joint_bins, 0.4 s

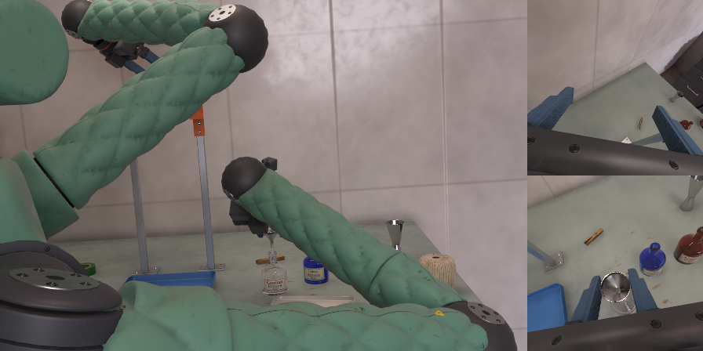R joints 73 4 -71 110 -141 81 51, 660 332 131, 54 53 -65, 70 -71 0, 36. L joints 121 -8 74 109 110 101 -89, 585 714 481, 80 13 -58, 16 -99 1, 110. Torso joints 488. Camera -17 -803 465, 50 85 -16, 85 -52 -7

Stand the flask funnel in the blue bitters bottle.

129 129 133 116 134 119 119 70 128 128 128 128 128 128 128 255 128
